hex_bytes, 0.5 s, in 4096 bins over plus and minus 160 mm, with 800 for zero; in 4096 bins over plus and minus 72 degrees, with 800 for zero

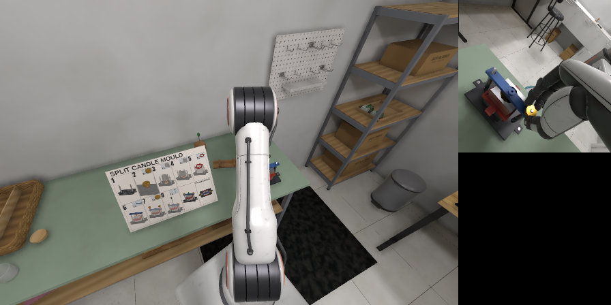R 141 707 605, 0 100 2, 66 1 -75, 17, tips 18 43 176, 35 80 178, 9 82 178, -14 57 87, -30 57 78. Base. Head -36 45. Camera 842, 0 70 71, 100 0 0

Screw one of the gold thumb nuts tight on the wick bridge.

7EE80C80B7F7807B58FF982A8657D37EE7D27EA7EF7C37DC7F78157B67F081B7BD800800800800800
